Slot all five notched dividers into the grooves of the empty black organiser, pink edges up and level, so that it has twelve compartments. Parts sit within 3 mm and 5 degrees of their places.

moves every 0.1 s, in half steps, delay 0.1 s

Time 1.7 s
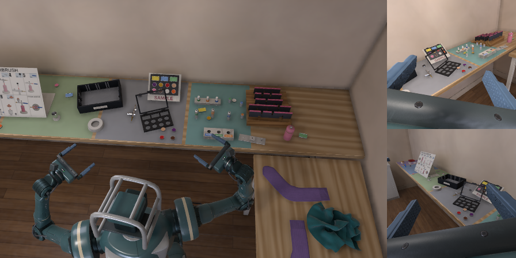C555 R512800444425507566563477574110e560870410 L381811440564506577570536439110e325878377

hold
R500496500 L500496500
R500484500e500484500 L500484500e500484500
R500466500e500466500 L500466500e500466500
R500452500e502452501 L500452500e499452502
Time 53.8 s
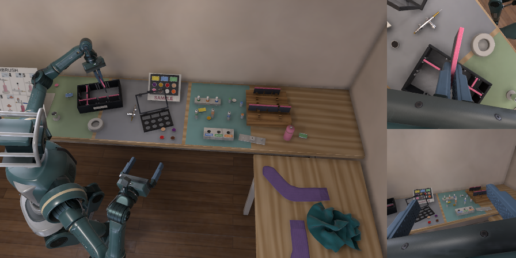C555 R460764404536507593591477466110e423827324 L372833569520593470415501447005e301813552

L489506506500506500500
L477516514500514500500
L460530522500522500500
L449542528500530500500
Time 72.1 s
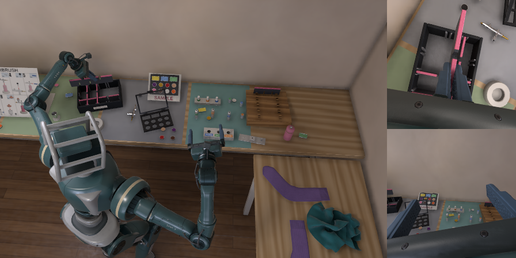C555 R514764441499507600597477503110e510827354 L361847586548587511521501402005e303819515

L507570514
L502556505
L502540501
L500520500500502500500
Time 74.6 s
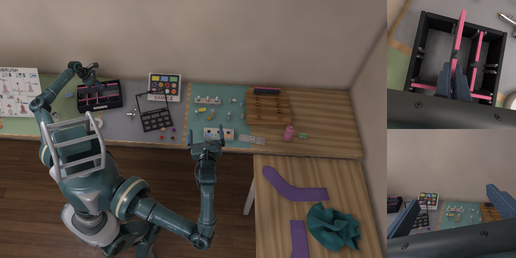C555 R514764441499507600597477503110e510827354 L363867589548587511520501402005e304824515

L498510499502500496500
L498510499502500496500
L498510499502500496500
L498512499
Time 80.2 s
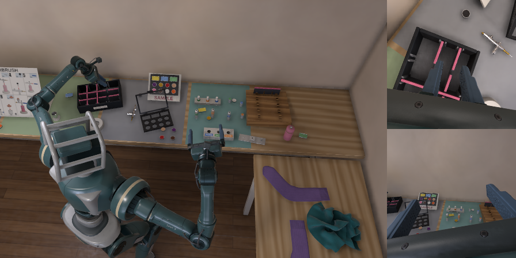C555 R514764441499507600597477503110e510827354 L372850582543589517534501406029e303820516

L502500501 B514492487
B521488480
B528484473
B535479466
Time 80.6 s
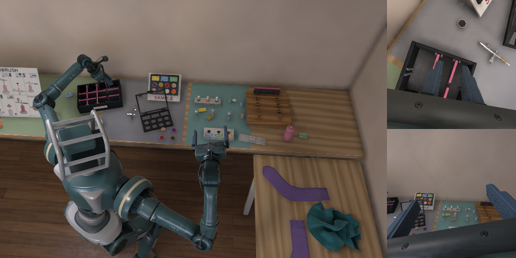C555 R522763439504507600597477498110e515827351 L386850586544589515530501405029e318820524

B541476461
B546473456
B550470451
B553467447
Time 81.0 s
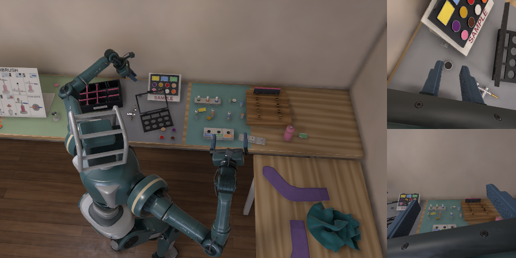C555 R544764431516507598596477486110e527827344 L427850593545589509518501402029e354820541

B557464444
B559463442
B561462440
B561462440
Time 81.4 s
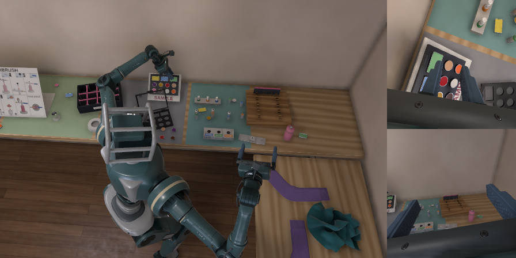C555 R572764415532507594593477471110e541827332 L484850595546589501501501400029e404820556

B561462440
B560463442
B558464444
B554466447
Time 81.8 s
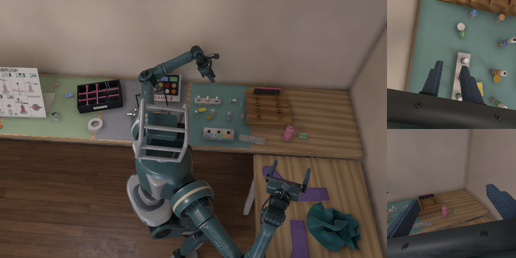C555 R599764394548507587586477455110e554827318 L544850586546589493484501401029e458820562

B551469449
B547472454
B542475459
B536478465
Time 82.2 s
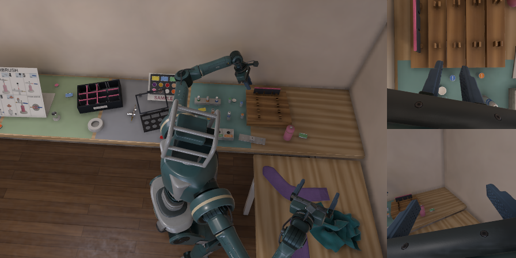C555 R618764373560507579579477443110e561827305 L591850571544589487469501405029e501820560

B530482471
B524486477
B516491484
B509495491
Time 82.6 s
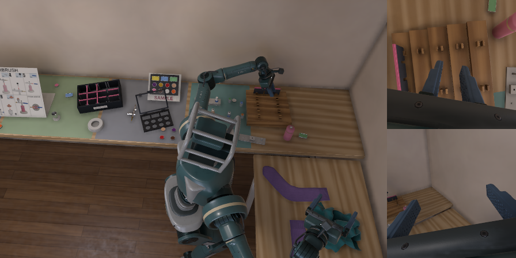C555 R627764360566507574574477436110e565827297 L617850559543589483462501408029e522820556

hold
hold
hold
hold
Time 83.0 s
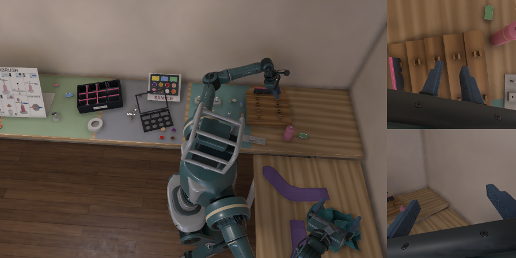C555 R628764358567507574573477436110e565827297 L619850558543589483461501408029e524820556

hold
L499500517500496500500
L498500536500490500500
L498500558500484500500
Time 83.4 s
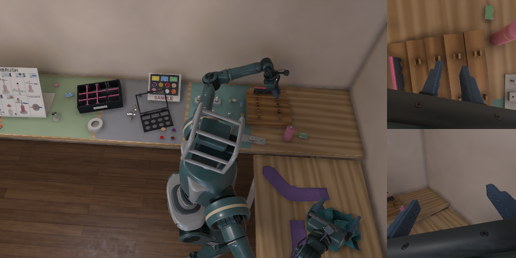C555 R628764358567507574573477436110e565827297 L619850560543589484463501407029e524820556

L499502575500478500500
L498504592500474500500
L496506598500472500500
L496510592502474501500
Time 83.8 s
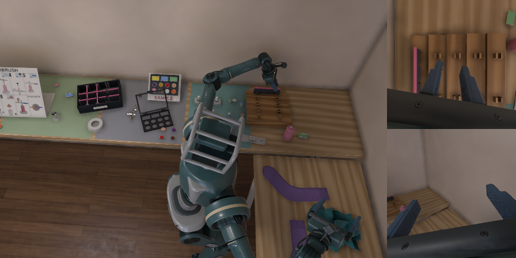C555 R628764358567507574573477436110e565827297 L618850577545589490479500402029e526820555

L497514579502478501500
L500520552500484500500
L498520530501490498500
L499514513
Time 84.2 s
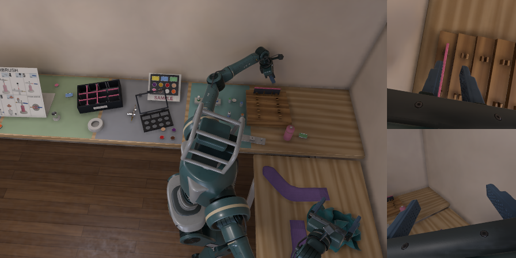C555 R628764358567507574573477436110e565827297 L618853592546589497493500400029e530820554

hold
hold
hold
L500518500
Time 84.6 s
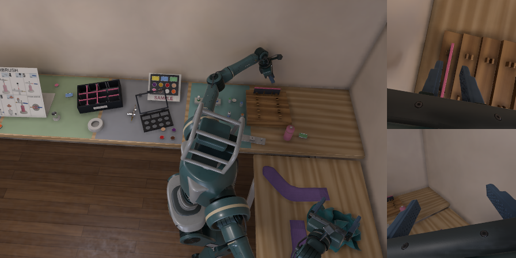C555 R628764358567507574573477436110e565827297 L618855593547588498494501400029e530820555

L500540500500500500497
L500562500
L501574498500500500494
L501572498
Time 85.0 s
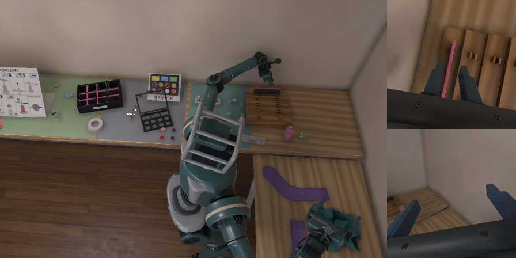C555 R628764358567507574573477436110e565827297 L618866593546589498494501400022e529824554

L502560501500500500496
L502548501
L500538500
L498522499
